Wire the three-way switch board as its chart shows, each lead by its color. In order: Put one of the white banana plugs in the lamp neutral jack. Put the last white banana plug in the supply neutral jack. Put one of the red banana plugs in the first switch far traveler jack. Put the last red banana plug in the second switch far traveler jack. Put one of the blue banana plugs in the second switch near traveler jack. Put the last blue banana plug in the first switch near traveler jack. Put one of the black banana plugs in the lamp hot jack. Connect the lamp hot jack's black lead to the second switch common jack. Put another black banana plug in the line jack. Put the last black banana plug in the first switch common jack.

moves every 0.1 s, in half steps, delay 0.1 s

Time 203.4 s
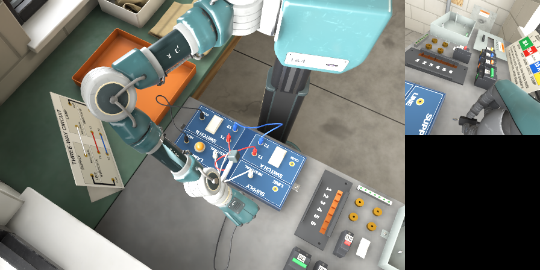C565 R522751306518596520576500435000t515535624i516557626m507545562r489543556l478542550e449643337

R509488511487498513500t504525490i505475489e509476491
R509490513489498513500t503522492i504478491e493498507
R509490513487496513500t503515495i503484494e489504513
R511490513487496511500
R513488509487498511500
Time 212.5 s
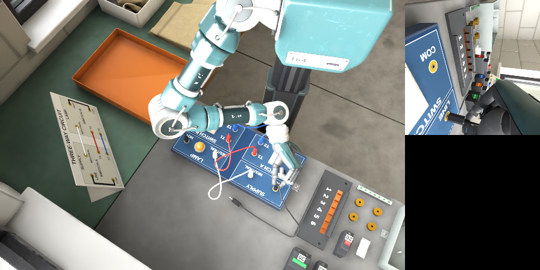C565 R547762326460564435586500448000t515536625i516555626m507544574r490540566l479539560e469701355

R500510504t502519493i503478491m500500497r500500497l500500498
R500510504t504529487i506468485l501500497
R498512504t505530485i507466482m500500497r500500497
R496518506m500500497r500500497l501501497
R494518505t505530485m500500497r500500497
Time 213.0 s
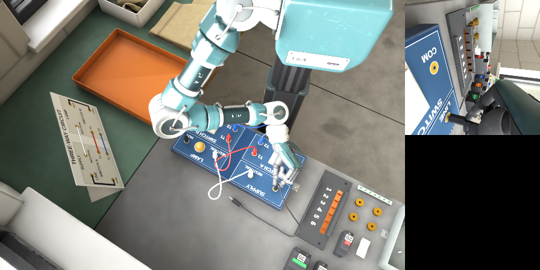C565 R547762327461564434586499448000t514538624i516553626m507544571r490540563l479539557e469702356

R494520505m500500497l500500498
R492524505m500500497r500501497l500500498e502500496
R492526503e502502496
Ri507466482m500500497r500501497l500501498
hold
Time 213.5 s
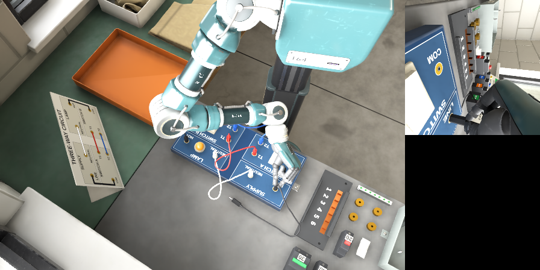C565 R547764327461564433586498449000t513539624i516554626m507544567r490540559l479540554e470702355

Rt506530486m500500497r500501498l500501498
hold
hold
R498508502m500501499r500501499
R502500500
R502496500
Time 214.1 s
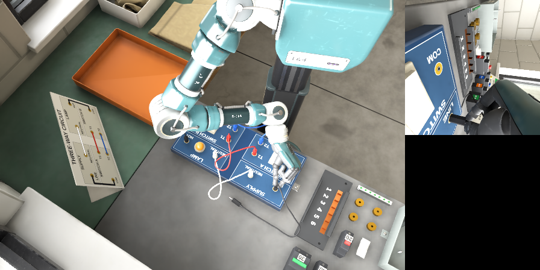C565 R547763327461564434586499448000t513539624i516553626m507544563r490542557l478541551e469702355

R502496500r500501500
Rt504522491i505477489m500499503r500500501l500500501
R502496502t502505497i501497497m500498507r500499506l501498505
Rt501492500i499511500m500499507
Rt501491500i499513499m500500506r500498508l501498506
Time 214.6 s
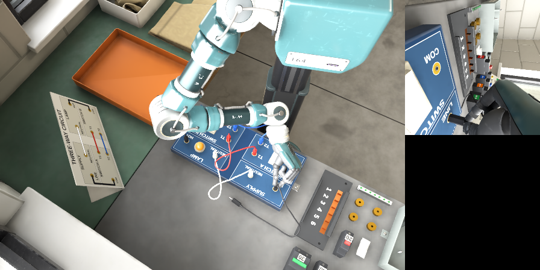C565 R547763327460564435586500448000t515537624i516553626m507544566r490542558l478541553e470702355

Rt500490501i498513500m500500502r500499505
Rt500495500i499506500m500500502r500499503l500500503
Rt500499500i500501500m500500502r500500501
Rt500498500i500502500
R505500506t500497500m499500502
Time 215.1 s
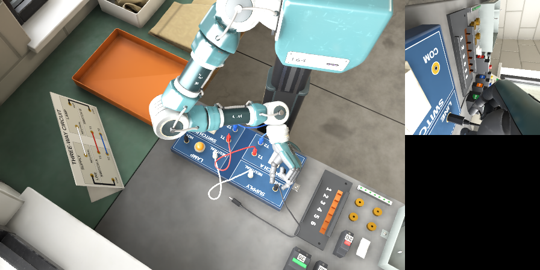C565 R547763327460564435586500448012t515528624i515566625m507544572r490540566l479539559e470702355

R509496515
R516488525
R521480532m500500501
R521468534e514510505
R519456532e512508501
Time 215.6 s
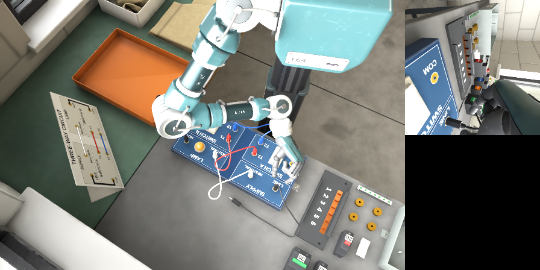C565 R550760332460564435586500448016t515525624i515568625m506544574r490540566l479539559e471704357

R514454523e508504501
R509460513e504502500
R505474506
hold
hold
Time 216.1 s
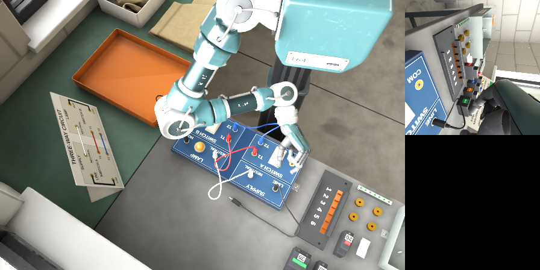C565 R553750336460564435586500448016t515525624i515568625m506543574r490540566l479539559e473705357

hold
Rt500499501i500502501
Rt499491502i499511502
Rt499478502i499524502
Rt500469499i500531498
Rt501472497i501526496
hold
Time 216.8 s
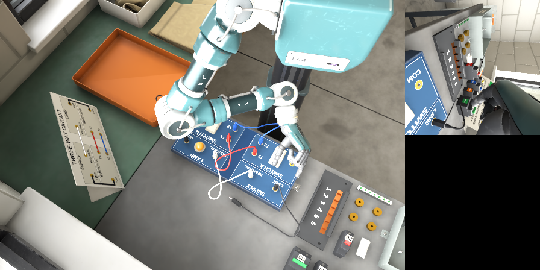C565 R553751336460564435586500448048t514505627i514592627m506544574r490540566l479539559e473705357

hold
hold
hold
R502478496502498500500t500505501i500495502
R507458489504496498500t500510501i500489502
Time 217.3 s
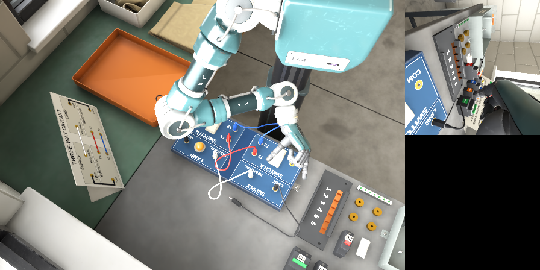C565 R553751336460564435586500448071t515488623i515606624m506544574r490540566l479539559e473705357

R517446467508488495500t500514501i500489501
R525448444517480491500t500512498i500488498e479448444
R523450414523474490500t500511492i500489491e462416423
R508454398529468490500t500510487i500489488e442386425
R471462415535462491500t500510496i500494501m500500499e407350454
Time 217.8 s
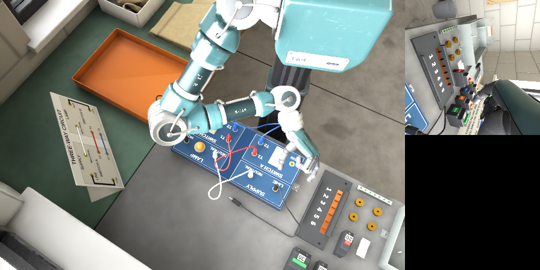C565 R557739325472573438591501459045t516506622i515588623m506544574r490540566l479539559e468695346

R436470451539456489500t499499499i499500498m500500499e388326493
R418480497543456492500t500500495i500499494m501500500
R421488532545456494500t500506496i501492496m500500499r500500499l500500499
R438498541542460497500t500499498i500502498m500500501r499500500l501500500
R455508534540462501500t500501500i500499499
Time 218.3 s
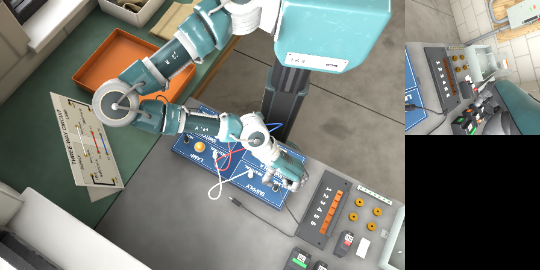C565 R543733316497592460600501494033t516514613i515580614m507544574r490540566l479539559e447656343

R464512521534470505500t500507498i501492496m500500498r500500498l500500499e556356426
R473510506524480506500t500500499i500501500m499500500r500500501l500500501e553408446
R482510499516488505500t500506498i500494498m500500498r500500499l500500499e535454469
R488510499512492505500t500495498i499506499m500500501r500500501l500500501e522478480
R492508499510492503500e517492485
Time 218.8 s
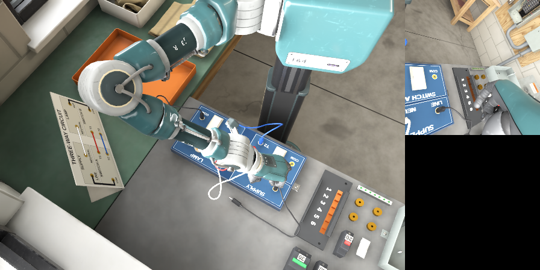C565 R535735320502599483598501518028t515517612i516577613m506543573r490540566l479539559e454629332

R498508500510490503500e498516500
R498506500510488501500m500500501e479534516
R494506500510490501500
R492506499510490503500
R489512493514484505500e487548511
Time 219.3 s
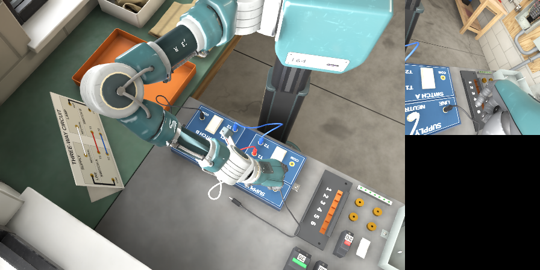C565 R533737320502600492597500526034t515513610i515581611m506543574r490540566l478539560e454631332

R480528480525472510500
R468546469535462515500e520590482
R465560463539458519500e550588458
R463572467536458521500e573574444
R466580473530462521500e585572445
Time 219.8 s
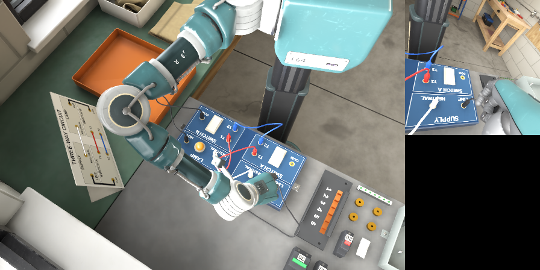C565 R526745315492599514587500549034t515513610i515581611m506544574r490540566l478539560e457648328

R472584480521470518500e573580466
R477580488511484513500e549574490
R482570497503494506500e532558499
R488556501
R494540501
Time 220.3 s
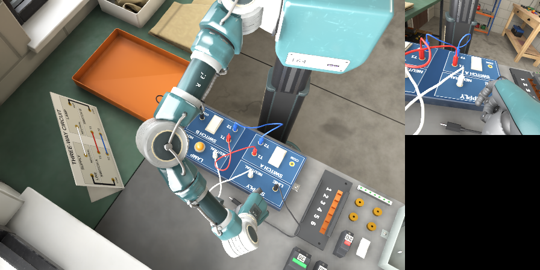C565 R518765311476593528575499566034t515513610i515581611m506544574r490540566l478539560e473666321

R500520500
hold
hold
hold
hold
hold
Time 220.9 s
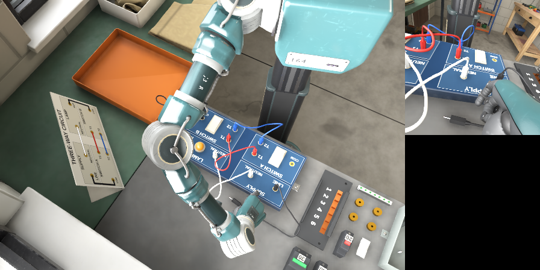C565 R517770311476593527575500566034t515513610i515581611m506544574r490540566l478539560e475670321

hold
R502498500
hold
hold
R502498502
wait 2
R494506505
R485516511498502500500
R483526511
R489528509
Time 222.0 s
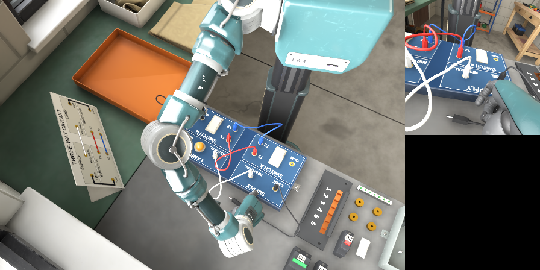C565 R515772312476593527575500566034t515513610i515581611m506544574r490540566l478539560e473670322

R498528506
R502526502
R504524500500500500500
R502520500t500501498i500499498e514510499
R500514502t500503500i501496500
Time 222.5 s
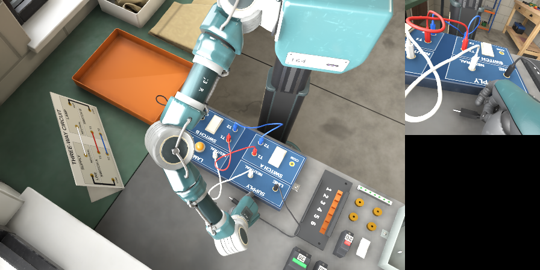C565 R514779313476593527575500566034t515513610i515581611m506544574r490540566l478539560e475675324

R498512502t500501499i500499499
Rt500505499i500495499m500500499l501500499
Rt500511498i501490497m500500497r500500497l501500497
R500504502t501517496i503483495
Rt502518493i503483491m500500497r500500497
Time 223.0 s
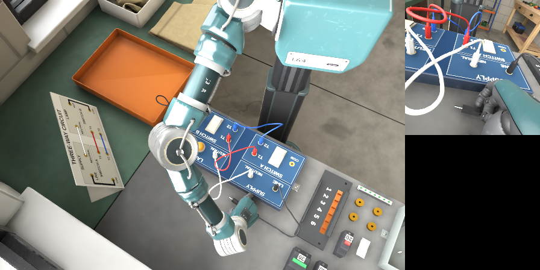C565 R513781313476593527575500566025t516519608i516575609m506544573r490540565l479539559e477676323

Rt500493500i499507500m500500502r500500502l500500502
Rt500490502i499510503r500500502l500500502
Ri498511504m500500502r500500502
Ri500500501m500500501r500501501l500500501
Rt499500500i500499500
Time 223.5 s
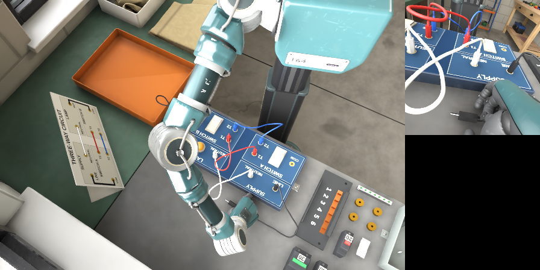C565 R513781313476593527575500566022t517521606i517573607m506543573r490540565l479539559e477677323

R502500500t500506498i501493498m500500499r500501499l500500499
Rt501513496i502488495m500500497r500500497l501500497
Rt501515496i502487495r500500497
R502500502t502513496i502489496m500500497r500500497l501501497
R502502502t500494503i499505504m500500503r500500503l500500503
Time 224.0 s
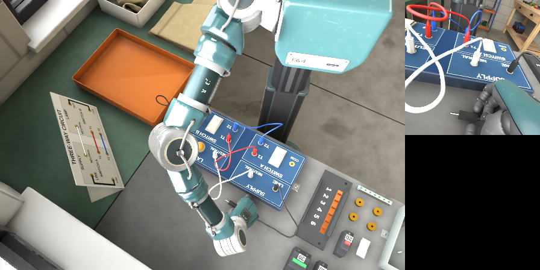C565 R513781313476593527575500566005t517532603i519561603m506543571r490540563l479539557e477677323

Rt500495502i500500503m500500503r500500503l500500503
R502502500t499499500i500496500m500501500r500501500l500500501
R502502500t499498502i499500502m500500501r500500501l500500501
Rt500503502i500497502
Rt500500501i500501501
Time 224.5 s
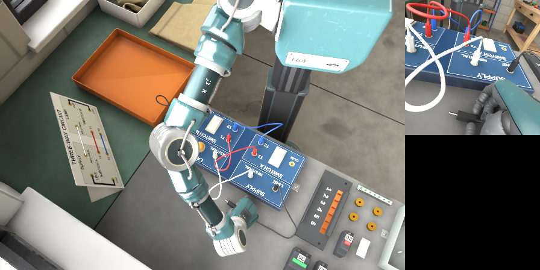C565 R513782313476593527575500566005t518531605i518560606m506544572r490541564l479539558e477677323

Rt500508498i501493497m500500499r500500499l500500499
Rt501514493i503487492m500500497r500500497l500500497
Rt501517492i503485491l501500497
Ri501486492m500500497r500500497
Rt502517491i499486493m500500497r500500497l501501498
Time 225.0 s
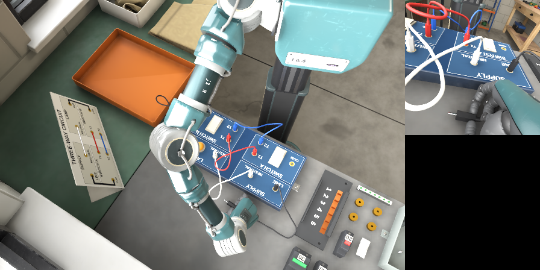C565 R513782312476593527575500566001t518534605i523557606m506543571r490540563l479539557e477677323

Rm500500497l500500498
Rm500500497r500500497l500500498
Rm500500497l500500498
Rm500500497r500501497l500501498
R502496502t501518489i503483490m500500497l500501498
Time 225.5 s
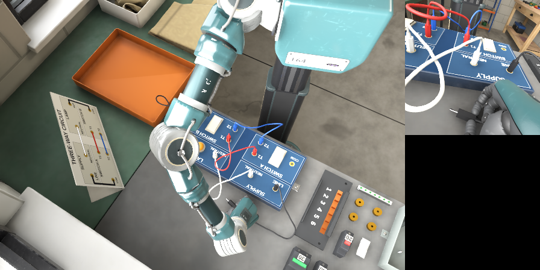C565 R513782313476593527575500566000t519535606i519558606m506543566r491540559l479540554e477677323

R502476504i504483490m500501498
R502452504r499501498l500501499
R502428504t501513492i502487492m500501499l500501499e466448495
R504410504t501508495i502491495m500501498l500501498e462436495
R507396507r500501499e460430499
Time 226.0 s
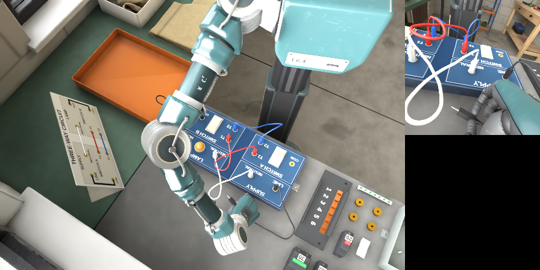C565 R513773313476594526575500566000t518536606i519558607m506544563r490542556l478541552e472671323

R515390511498502498500t501510494i501489493m500501499r500502499e455428506
R526394520493506493500t501513493i502487492e448430520
R536412531481514484500t501515492i502485491m500500501l500500501e439442537
R545440540470522475500t501517490i501484489e429460558
R551466544460526471500t502518489i504482488e428480572
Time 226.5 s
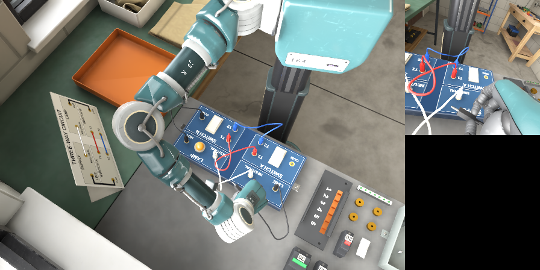C565 R518748316482596521578501562001t519535606i518558607m506545562r490543555l478542550e460653327

R552480544454528470500e436490575
R551482540454528472500t502520488i504480487e446496572
R547482534458526476500e454510570
R544482528461522481500i504481487e462522565
R543484520461520483500e470544570
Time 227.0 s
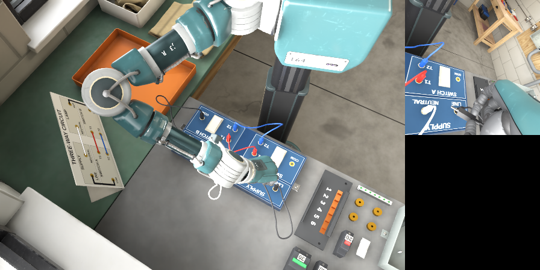C565 R531742324506599485591501542001t519535606i519557608m506545563r490544555l478542551e445650344

R542486507461520485500t502519489i504482488e475566578
R540488499461522485500t501514492i503486491m500500499l500500499e485584587
R543492492461522487500t501515492i503485491
R547494484459522491500t501517490i503484489l501500500
R551498484456522492500t501520488i504481487
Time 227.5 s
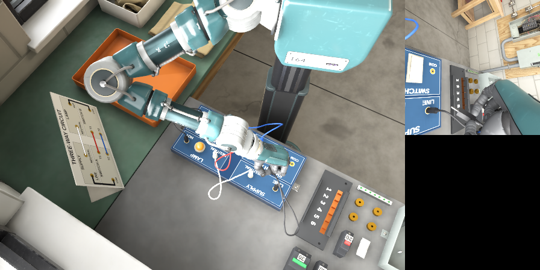C565 R541738324512587452597500525001t519535606i518557608m506545562r490544555l478542550e440667362

R550504500456522492500t502521487i504480486m500500501e534602577
R549510520458522495500i504480485e543598590
R543512536462522497500
R538518553464522497500
R530524569464520499500
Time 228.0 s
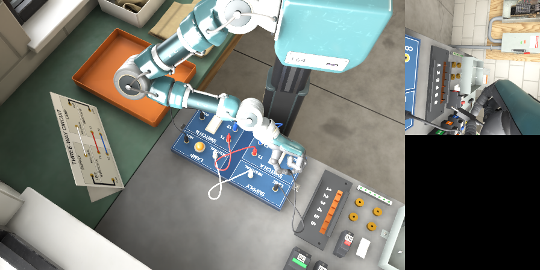C565 R553738325505565424600500507001t519535606i518557608m506545563r490544555l478542550e450692382

R528532573464520501500
R527544564464518503500e564532622
R530552553468516503500t502517490i504483488e568528596
R527558536478510502500t501514492i503485490m500500499e555522559
R522558520488506501500e540520523
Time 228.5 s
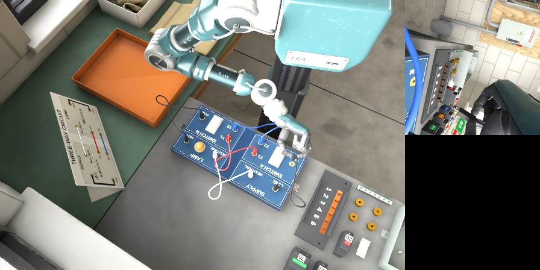C565 R559746341492541409600500491001t519535606i518557608m506545563r490544555l478542550e465703413

R513552507496502502500t500511494i502488492
R508542501t500509495i501490493
R502524498
Rt501510495i497490494m500500501
hold
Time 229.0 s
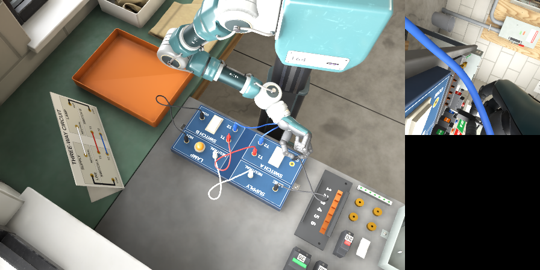C565 R562758344489536407599500489001t518535606i519557608m506545562r490544555l478542550e472707415

hold
hold
hold
R502502498
hold
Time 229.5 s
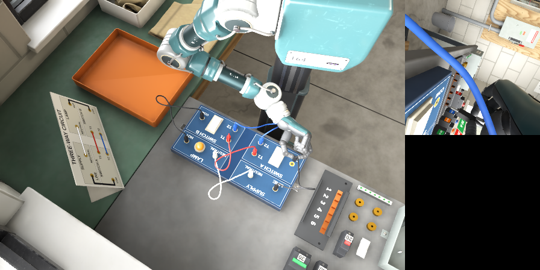C565 R562758344489536407599500489001t518535606i518557608m506545563r490544555l478542550e472707415

hold
R502500498
hold
hold
hold
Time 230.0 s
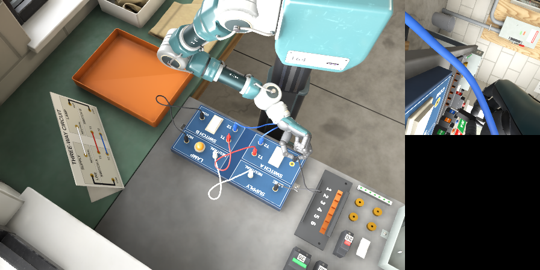C565 R562758344489536407599500489001t518535606i518557608m506545563r490544555l478542550e472707415

hold
R504506502492500503500
R503514506483500507500
R503518508479500510500
R503516506479500508500
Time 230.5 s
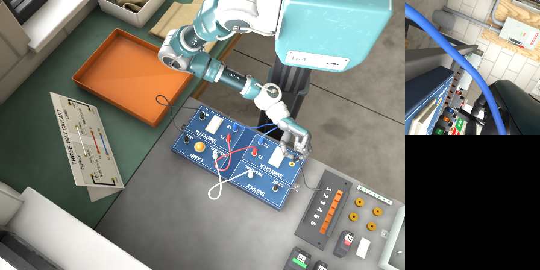C565 R562759345489531405599502489001t518535606i518557608m506545563r490544555l478542550e473708415

R504516504486500505500
R504516502
R502510498500500502500
R502504498
hold
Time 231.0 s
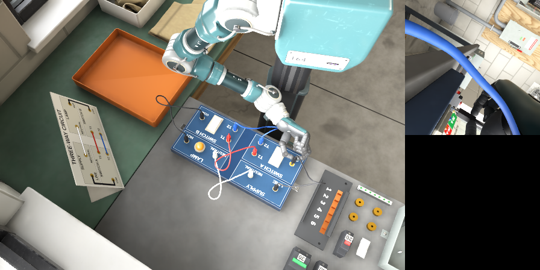C565 R562762346488520403599505489001t518535606i518557608m506545563r490544555l478542550e475710413

hold
hold
R500502500
R500504502
R502508500
R502510500
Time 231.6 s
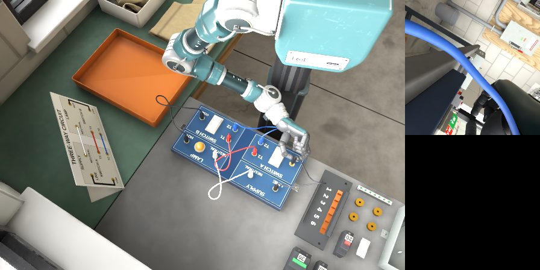C565 R562763346488521403599505489001t518535606i518557608m506545563r490544555l478542550e475709413

R502510498
R502510500
R502510500
R500514500t502511494
R500516500t502513493i503487492
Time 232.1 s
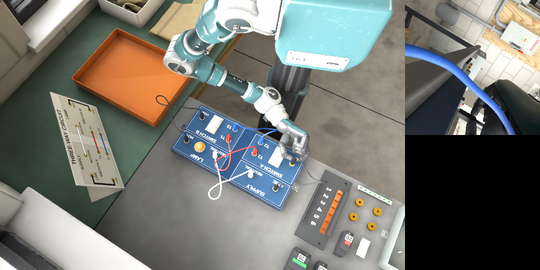C565 R562765346488520403599505489001t518535606i518557608m506545563r490544555l478542550e476710412

R500514500t502515492i503485490
R500516500t503517491i504483489
R498518500t504519489i504482487
R498520500t505521487i505480485
R498518500i505480485
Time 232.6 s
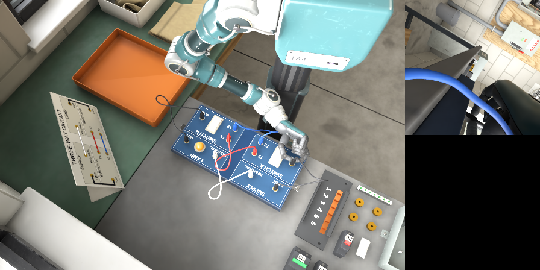C565 R562767346488520403599505489001t516535606i518558608m506545563r490544555l478542550e477711412

R498518500
Rt504521487i504480486
hold
hold
hold
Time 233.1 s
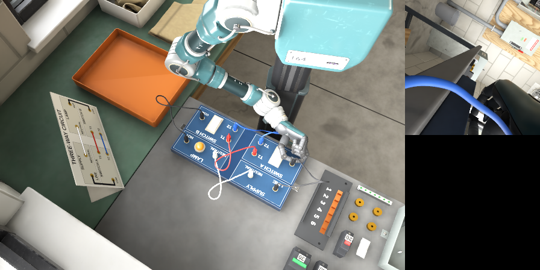C565 R562768346488520403599504488001t514535606i519558608m506545563r490544555l478542550e477711411

R500506500
R500500500
R502496500
R502496500t504516491i503484490
R502496500t501506497i501494497
Rt499500500i500501500
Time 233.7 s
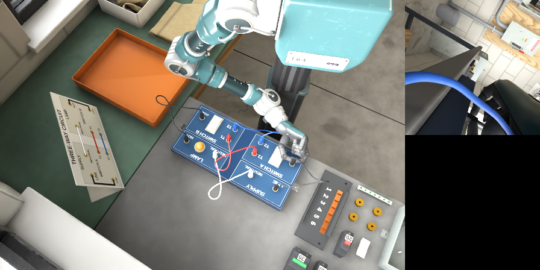C565 R562768346488521403599505489001t515535606i519558609m506545563r490544555l478542550e477711412

Rt499499500
Rt499498500i500502500
Rt500497501i500503500
Rt500493501i499507499m500499502r500499501l500499501
Rt501495500m500499506r500497503l501497503
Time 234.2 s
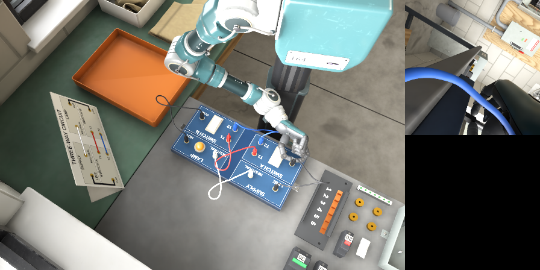C565 R562767346488520403599505489004t515533607i519560609m506545563r490544555l478542550e477711412

Rt502497499m500498507r500499505l500499504
Ri499501500m500499507r500498505l500499503
R500500500t501497500i499503500m500500506r500499506l500500506
R501498506r500500504
R503496512r500501503
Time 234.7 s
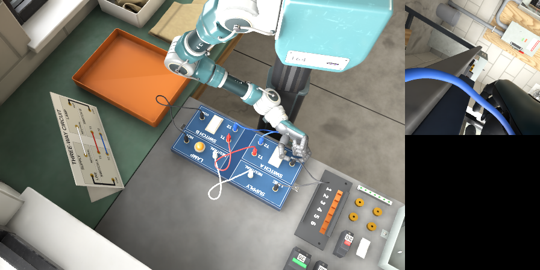C565 R562767346488521403599505489011t517528606i517566608m506543572r490541562l478539555e477711412

R504490518504500498500r500500502
R504482520508500499500l501500501
R504468524514500499500
R502456524522500498500t500497500i500502500
R504442524528500496500t499492501i499508500r500500501
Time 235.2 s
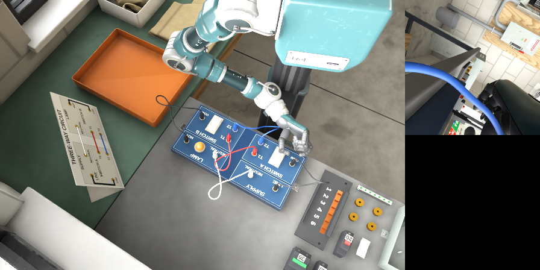C565 R563763350488526404599505489015t517526607i517568608m506544574r490541565l479539559e475708416

R502428520530500497500t498487505i498513505
R505418516526500496500t498487508i498513509
R503414512520500498500
R503424508e483482509
R501436506504500500500t499499502
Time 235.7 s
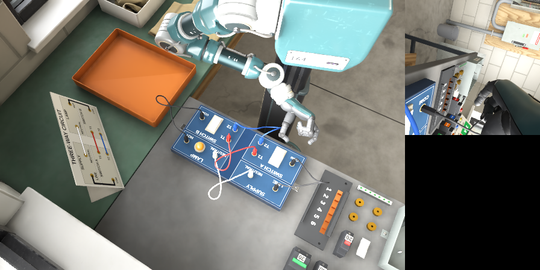C565 R563746356489547413599504490038t515511614i515584616m506544574r490541566l479539560e470700426

R502454502t500499501
R502470500
R502486500t501500500
R502494500
hold
